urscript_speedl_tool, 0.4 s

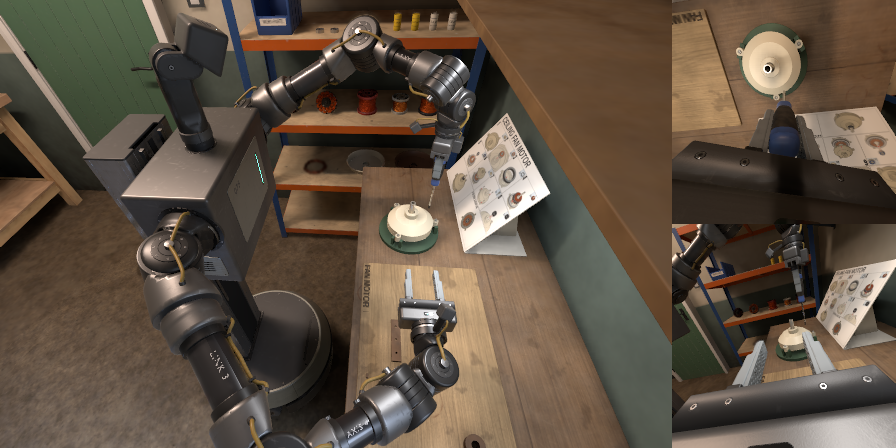R 170 618 409, 9 1 100, 100 0 -9, 50. L 274 582 751, 0 100 0, 43 0 90, 29. Base. Camera 1628, -3 73 68, 100 4 0

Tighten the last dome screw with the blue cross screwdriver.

speedl(in_tool([0.000, 0.000, 0.000, 0.00, 0.00, 0.00]), a=5) # right
rq_move(138) # right
speedl(in_tool([-0.008, -0.027, 0.008, -0.01, 0.00, -1.13]), a=5) # left
rq_move(255) # left
set_base([0.000, 0.000, 0.000])
